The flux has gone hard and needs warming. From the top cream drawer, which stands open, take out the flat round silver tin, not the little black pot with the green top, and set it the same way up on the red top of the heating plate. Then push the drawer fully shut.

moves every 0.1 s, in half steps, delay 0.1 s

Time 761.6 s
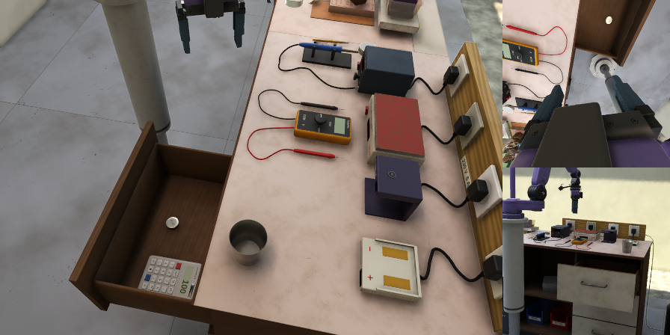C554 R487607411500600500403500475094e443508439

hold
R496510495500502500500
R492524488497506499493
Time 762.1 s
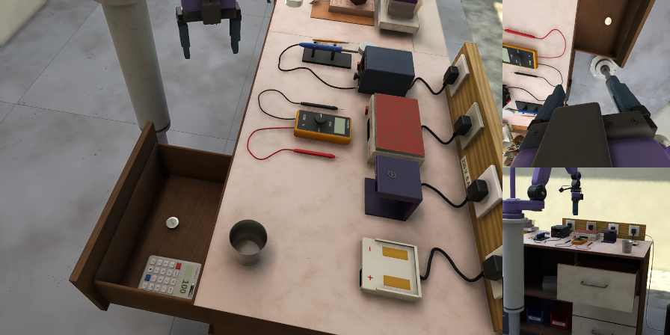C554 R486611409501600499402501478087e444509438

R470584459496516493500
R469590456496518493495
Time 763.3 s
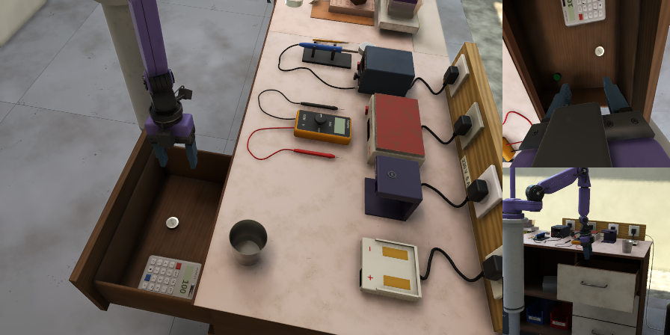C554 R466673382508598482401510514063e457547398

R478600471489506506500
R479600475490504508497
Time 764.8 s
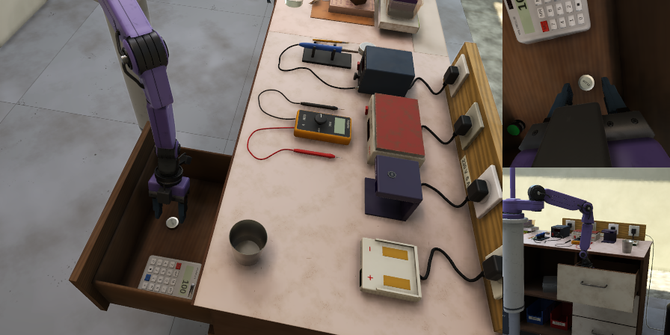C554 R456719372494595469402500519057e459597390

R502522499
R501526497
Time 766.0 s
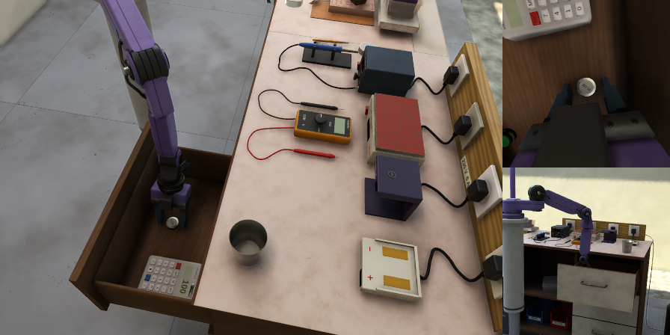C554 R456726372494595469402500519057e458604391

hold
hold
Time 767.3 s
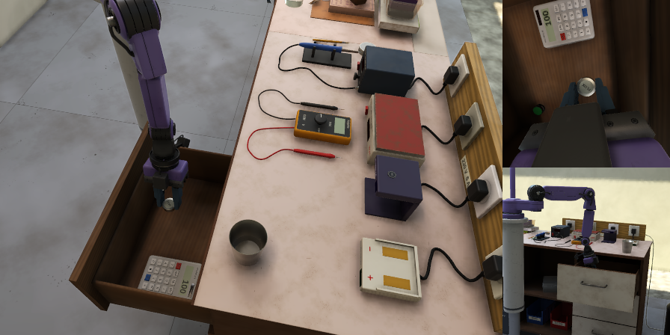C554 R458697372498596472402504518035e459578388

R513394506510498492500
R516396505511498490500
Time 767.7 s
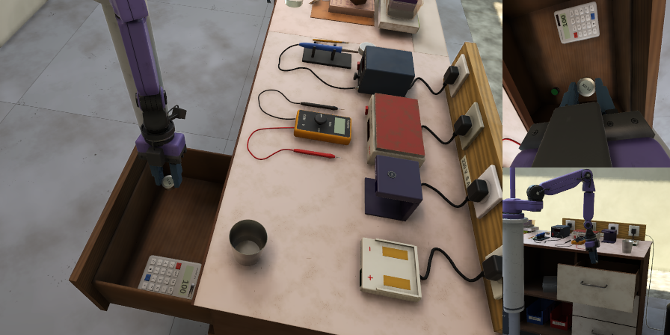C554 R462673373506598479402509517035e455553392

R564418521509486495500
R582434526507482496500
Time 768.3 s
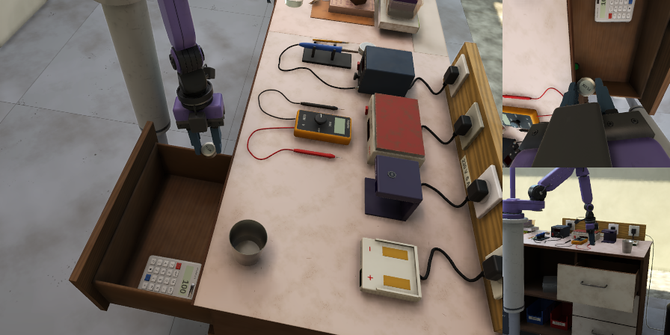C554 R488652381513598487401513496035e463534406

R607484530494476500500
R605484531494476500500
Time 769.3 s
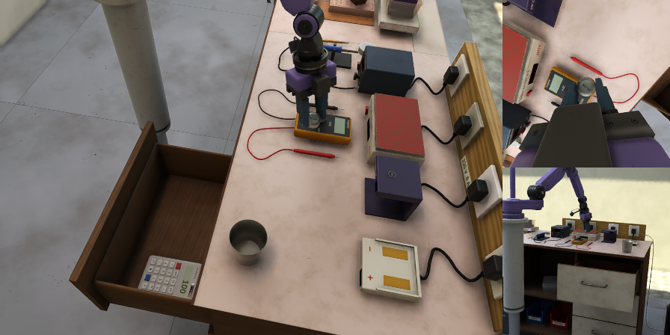C554 R546643397519597483413508451035e496537427

R602484529494476500500
R602484529494476500500
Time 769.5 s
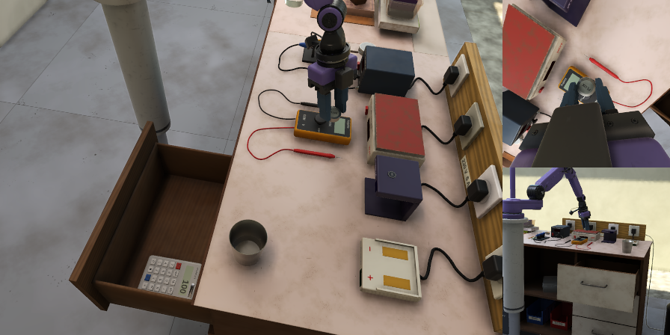C554 R558642401520596482418507443035e501540431

R604484529494476500500
R602486529492478501500
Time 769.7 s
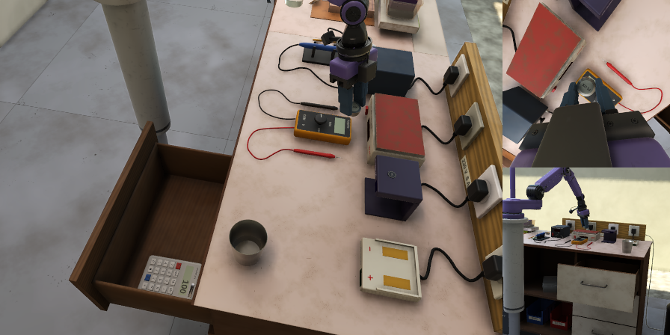C554 R570640404521596482424505435035e506544434

R598496529492480501500
R590510525494480500500
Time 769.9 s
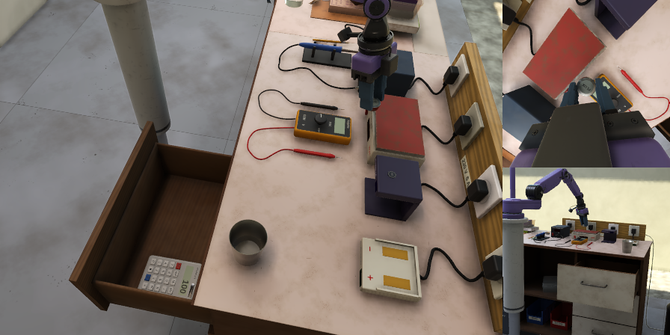C554 R581639407522596481430502429035e511550438

R570528519496486499500
R548544512497492499500
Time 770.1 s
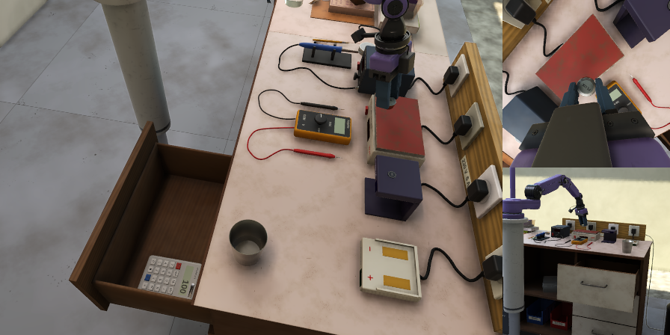C554 R590641410523596481435501424035e517559440

R527544506
R513536502499498498500
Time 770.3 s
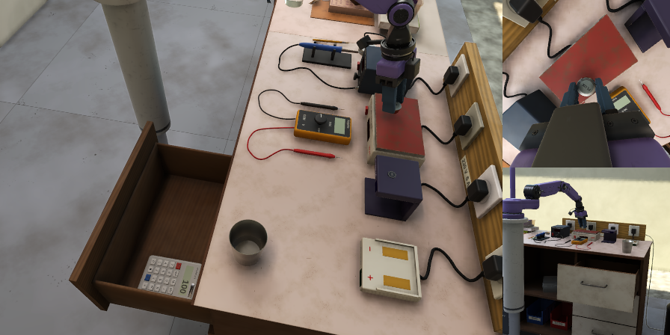C554 R594646411523595481437500423035e520569442

R506524500
R502514499
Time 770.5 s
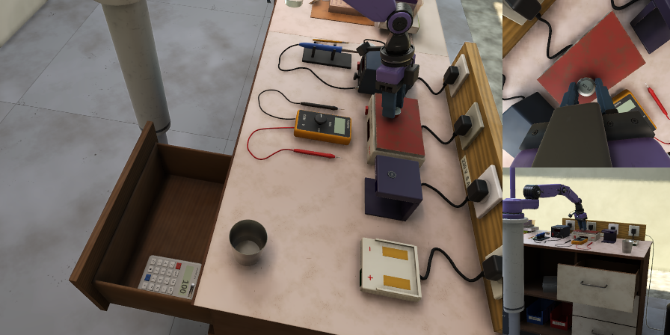C554 R595650411524595481437500422035e521574443

R503506501
hold
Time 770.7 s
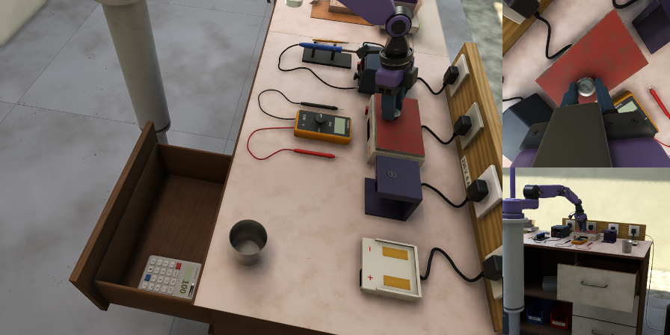C554 R596651411524595481437500422035e521576443

R500502500
hold
R497502499500500500519
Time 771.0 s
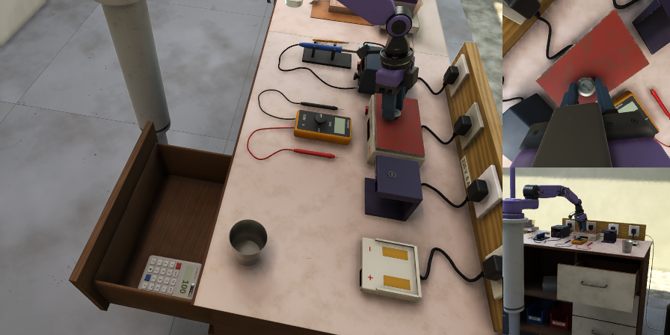C554 R596651411524595481437500422035e521577443

hold
R500502500
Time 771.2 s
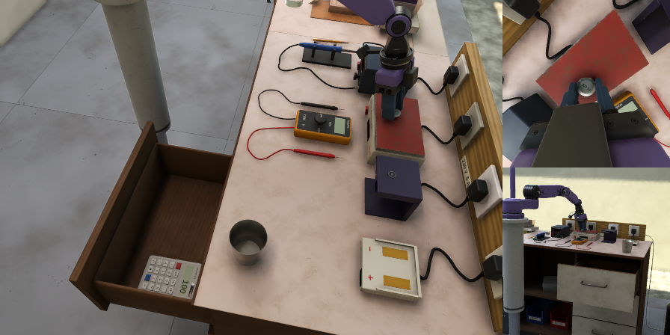C554 R596651411524595481437500422035e521576443

hold
hold
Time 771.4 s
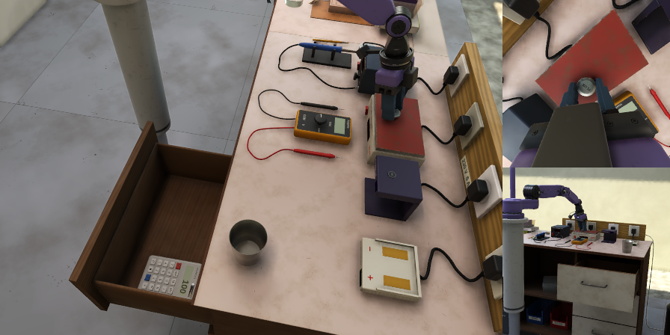C554 R596651411524595481437500422051e521576443

hold
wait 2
R500482500
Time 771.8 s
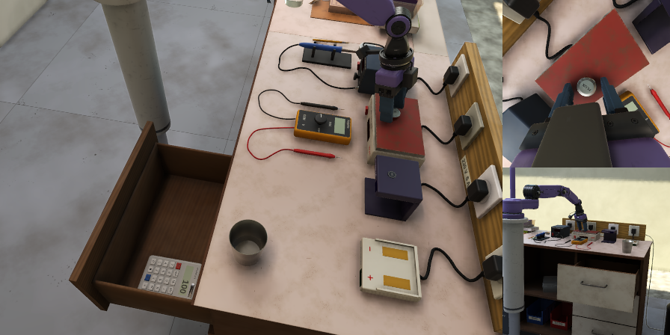C554 R596651411524595481437500422054e521577443

R497460499
R481440494504504499500
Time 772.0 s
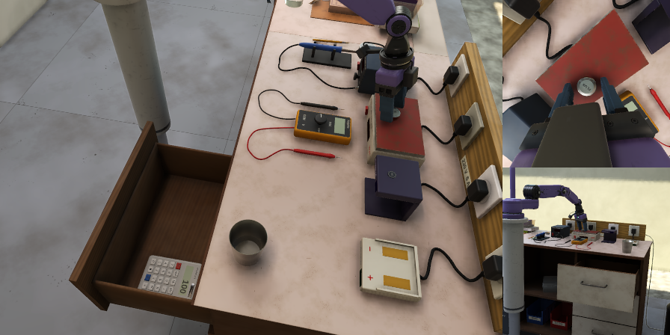C554 R596650411524595481437500422054e521575443

R459434490508508497497
R430458481511512496500
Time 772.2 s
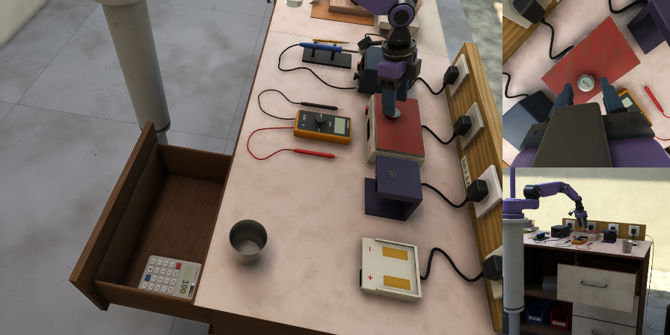C554 R594643411524595481436501423054e519568442

R411492479514516498500
R399510474516520499500
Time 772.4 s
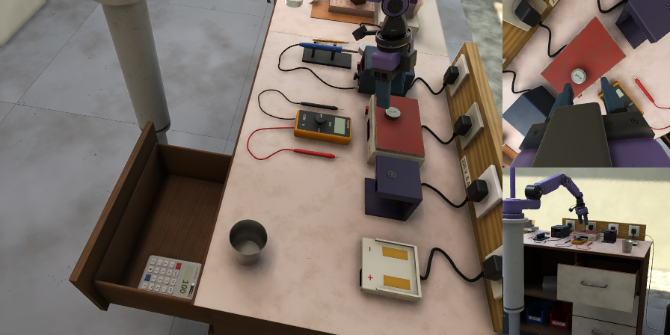C554 R587638409525595484433505426054e514556439

R395514476518520498494
R393514474518518498500
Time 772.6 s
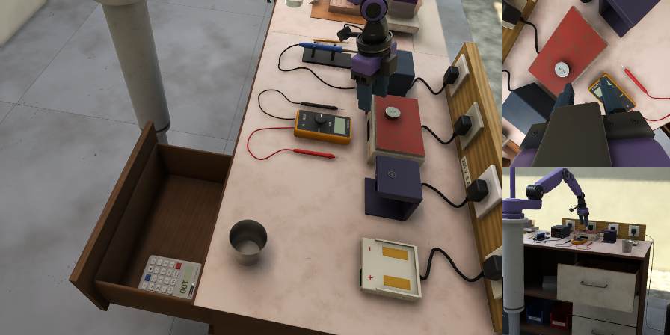C554 R576639406525596488428511432051e508548435

R394514474518518498500
R394516474519520500500
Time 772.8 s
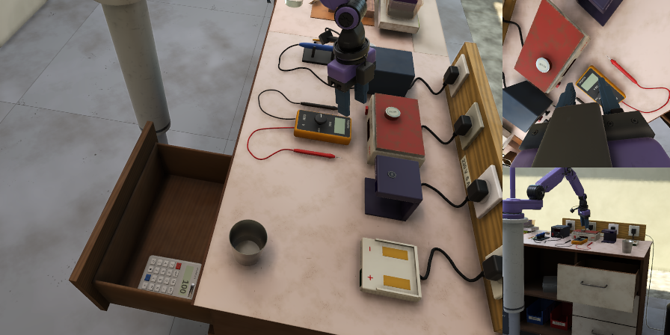C554 R564640404526596493423516438046e502543430

R394516474519518500495
R397514475516518499500
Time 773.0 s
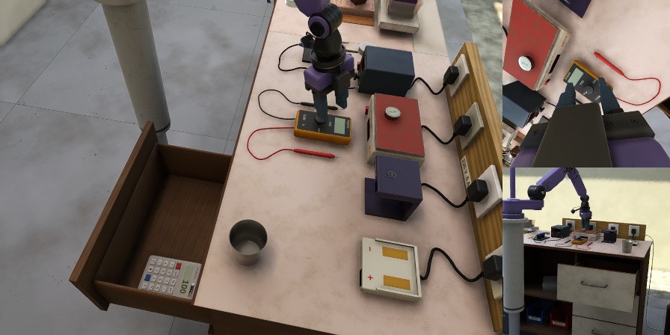C554 R552642401526596498419521446046e495539425

R397514475515518499500
R398516477515518499500
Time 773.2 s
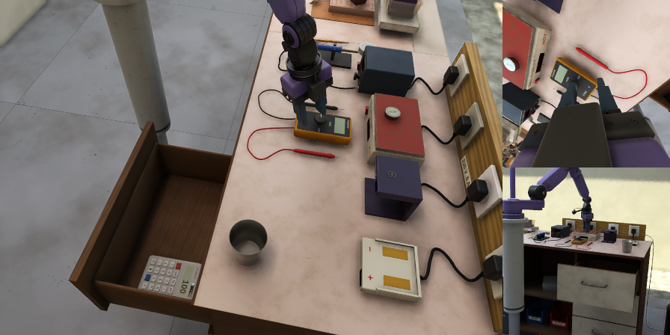C554 R540643398527596502415525453041e488537421

R395518476515518499495
R395518476513516500500
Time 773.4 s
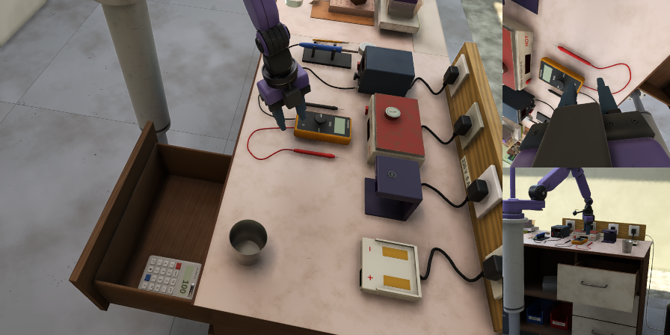C554 R529645395528596505412528461041e482535416

R396518478511516501500
R398518477511516501500
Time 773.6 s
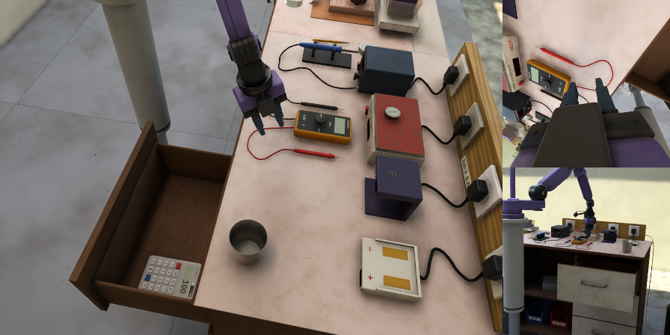C554 R517647393529595508410530468036e474535412

R398520477508516499495
R396522479506516500500
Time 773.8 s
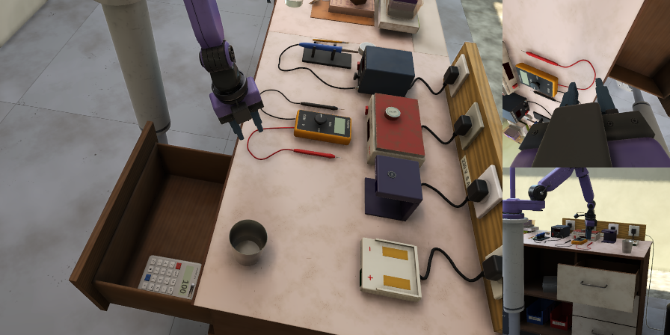C554 R505649390529595510408531475036e467535407

R396522479506516500500
R396522479506516498500
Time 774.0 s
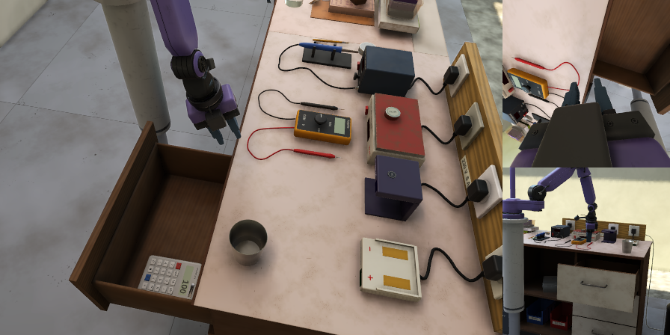C554 R493651388530595510407532482031e459536403

R395524482504514499495
R397524481503514497500
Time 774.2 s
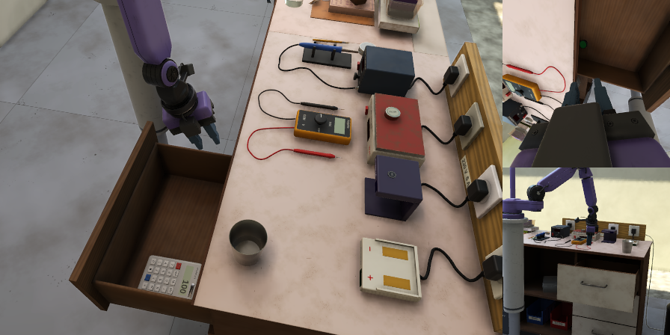C554 R482654386532594511406533488031e451537399

R397526481501514497500
R397526481499514498500
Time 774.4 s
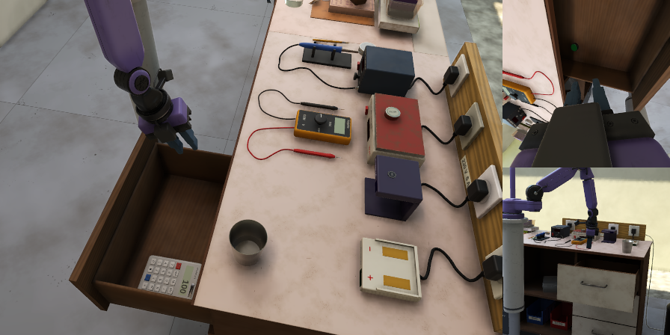C554 R470657384534594510406534494026e442539396

R398528483499512498496
R398528483499512496500
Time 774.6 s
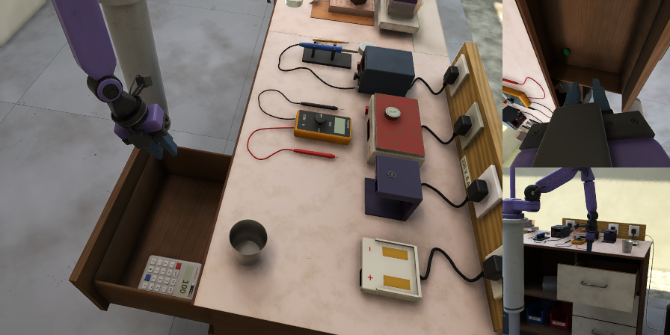C554 R458660382535593508406535499026e433541393

R398528483497514497497
R398530483495514497500
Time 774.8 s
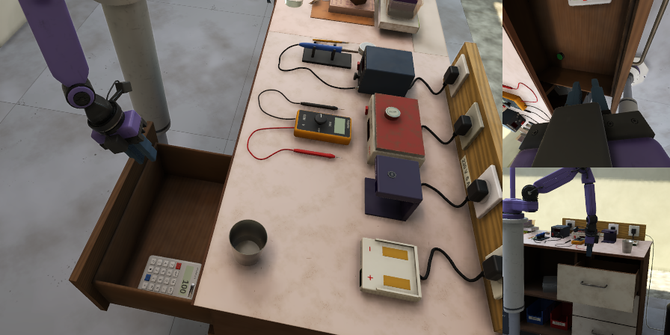C554 R447663380537593506407537503022e422544391

R398530485494512496500
R398532485494512496500
